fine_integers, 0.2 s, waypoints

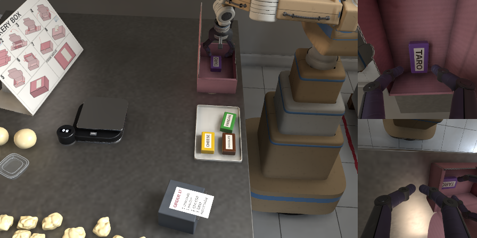R 392 -105 111, 7 24 -97, -1 97 24, 5, tips 0 -11 146, 0 11 146. L 436 40 70, 0 -19 -98, 100 0 0, 52, tips 0 35 146, 0 -34 146. Base. Camera 538 1418 1114, 3 -69 -72, -100 -5 2
39214,-10462,11121,-70,30500,3760,533,0,-1123,14598,0,1070,14647,43583,3998,6992,21161,21209,-2037,5167,0,3453,14608,0,-3373,14646,0,0,0

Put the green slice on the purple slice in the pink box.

39220,-10377,11130,-142,30464,3541,515,0,-1122,14590,0,1055,14664,42941,16303,10359,21284,21132,-2059,5217,0,3472,14610,0,-3320,14654,-8,-70,-5
